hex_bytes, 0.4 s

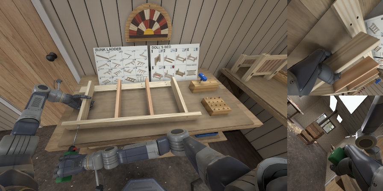R -359 570 86, -72 70 2, -67 -69 -27, 0, tips 18 34 124, 21 48 115, 5 38 112, -10 43 113, -26 57 106. L -340 498 454, 99 6 9, 8 -98 -20, 34, tips 17 -25 122, 22 -78 124, 5 -70 124, -11 -74 121, -27 -94 107. Base. Head -4 45. Camera 1394, 0 71 71, 100 0 0

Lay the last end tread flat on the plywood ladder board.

7EB805805800800800FFF800800800800800800800800800800800800800800800800800800800800800CCE80080080080080080080080080080080080080C7F7805800800800800800
